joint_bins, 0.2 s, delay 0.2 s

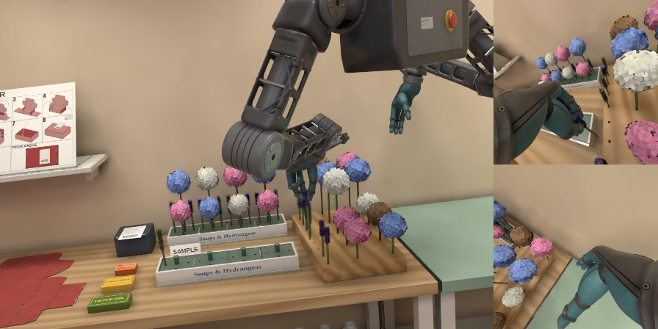R joints -37 20 39 136 49 -96 31, 250 -395 340, -25 49 -83, 77 -43 -48, 96, tips 15 -12 123, 21 106 124, 4 106 125, -13 107 122. L joints 8 37 -73 124 -17 -80 76, 286 62 210, -1 0 -100, -100 5 1, 7, tips 15 -32 124, 24 -55 126, 6 -55 125, -10 -41 62. Torso joints 763. Base. Camera -635 1067 617, 74 -64 -21, -67 -74 -11

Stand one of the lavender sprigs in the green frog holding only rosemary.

128 128 128 128 128 128 128 255 128 128 128 128 128 128 128 128 128 128 128 128 133 142 140 131 144 138 124 0 128 128 128 128 128 128 128 128 128 128 128 128 128 128 128 128
